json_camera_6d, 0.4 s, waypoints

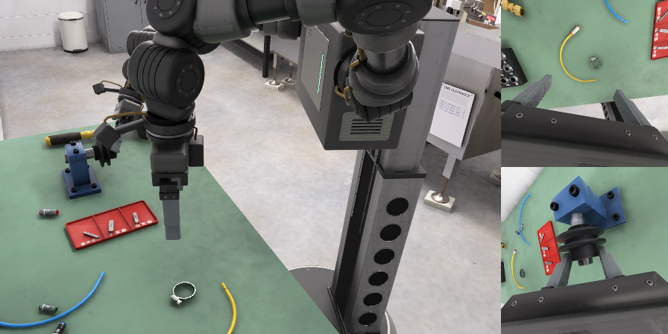R -353 -50 1143, -30 95 -12, -43 -3 90, 48. L -115 59 671, -4 85 52, -10 -53 84, 110. Camera 653, 4 -85 -52
{"right": {"position": [-0.353, -0.050, 1.143], "rotation": [-0.852, -0.324, -0.411, -0.427, -0.025, 0.904], "gripper": 0.048}, "left": {"position": [-0.115, 0.059, 0.671], "rotation": [-0.994, 0.019, -0.109, -0.103, -0.525, 0.845], "gripper": 0.110}}

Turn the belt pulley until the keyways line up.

{"right": {"position": [-0.354, -0.051, 1.144], "rotation": [-0.908, -0.315, -0.278, -0.360, 0.244, 0.900], "gripper": 0.038}, "left": {"position": [-0.115, 0.059, 0.671], "rotation": [-0.994, 0.019, -0.109, -0.103, -0.524, 0.845], "gripper": 0.110}}
